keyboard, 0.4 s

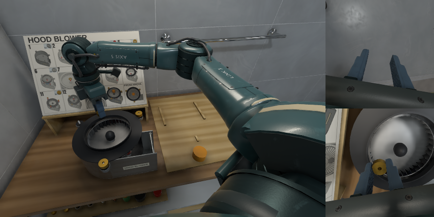R -221 340 389, 0 100 -1, 66 -1 -75, 23. L -179 920 -458, 34 90 -27, 2 -29 -96, 41. Base. Head -40 40. Camera 1315, 0 64 77, 100 0 0

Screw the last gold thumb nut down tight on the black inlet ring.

R> a71 f5 w2 q11 x9
